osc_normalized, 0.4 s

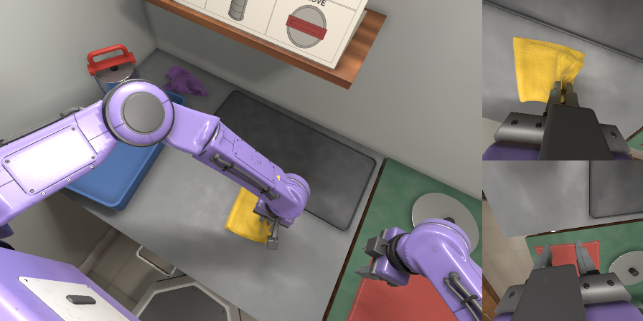R 455 -288 152, -1 8 -100, 100 9 0, 46. L 449 -51 37, -2 10 -99, 17 -98 -10, 11. Base. Camera 219 -79 798, 40 22 -89, 55 -84 4

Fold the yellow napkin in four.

[0.000, 0.000, 0.000, 0.000, 0.000, 0.000, 0.02, 0.000, 0.010, 0.048, 0.000, 0.000, 0.000, 0.83, 0.000, 0.000, 0.000]
